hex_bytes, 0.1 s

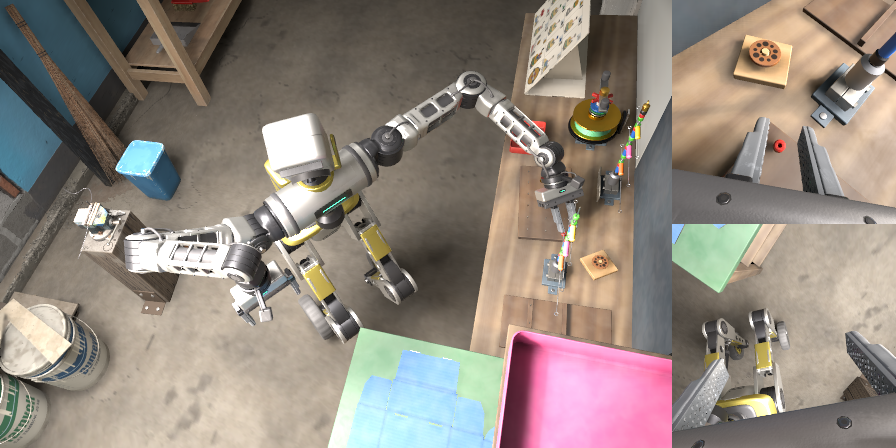R -339 1034 452, 0 100 0, -83 0 -56, 110. L 405 1325 749, 20 71 -68, -96 0 -29, 28. Base. Camera 1388, -16 84 52, 98 19 0

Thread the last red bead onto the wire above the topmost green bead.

8008008008008008000007B9804843800800800C59800800800
